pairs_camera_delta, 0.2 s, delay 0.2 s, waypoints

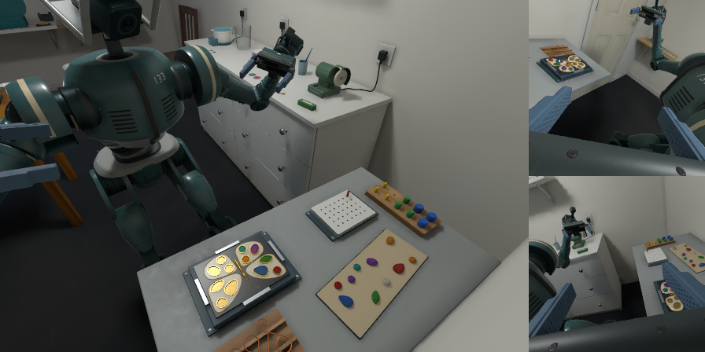R -317 -38 377, 80 -22 56, 57 57 -59, 110. L -10 -277 758, -48 74 -47, -88 -42 23, 110. Base. Camera 1339, 0 -77 -64

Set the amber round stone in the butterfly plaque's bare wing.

R: position x=+1 y=+0 z=+0 | L: position x=+0 y=+0 z=+0 | base forward=+90 left=-16 turn_left=-0.1
